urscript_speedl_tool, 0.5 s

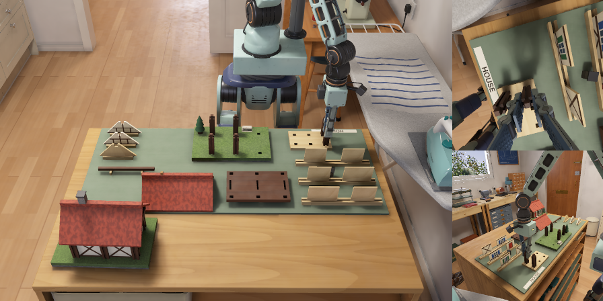R 335 983 1235, 1 100 -1, -1 -1 -100, 18. Base. Camera 1069, 0 66 75, 100 0 0

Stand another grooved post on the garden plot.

speedl(in_tool([-0.002, 0.001, -0.020, 0.00, 0.00, 0.00]), a=5)
rq_move(237)
set_base([0.000, 0.000, 0.000])
